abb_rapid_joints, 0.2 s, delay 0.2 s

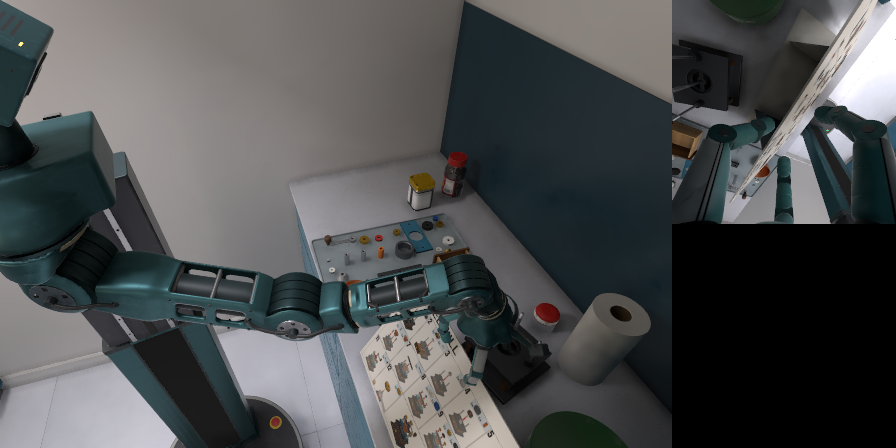R joints -63 69 43 11 -78 163, 351 580 288, -1 -7 -100, -15 -99 7, 63, tips 0 -22 153, 42 24 153, -42 24 153. Torso joints 811. Base. Camera 610 218 991, -68 27 -68, 41 91 -4
MoveAbsJ [-63.4,69.1,43.1,10.8,-77.6,162.9], vmax, fine, tool0;
g_MoveTo 63.0;
Set_thumb [0.0,-21.9,153.0];
Set_index [42.4,24.5,153.0];
Set_middle [-42.1,24.3,152.5];
Set_torso [811.0];
Set_base [0.0,0.0,0.0];

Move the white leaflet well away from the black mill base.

MoveAbsJ [-63.4,65.5,43.2,10.7,-74.1,162.6], vmax, fine, tool0;
g_MoveTo 62.8;
Set_index [42.2,24.0,153.0];
Set_middle [-41.9,23.8,152.5];
Set_base [0.2,0.0,0.0];
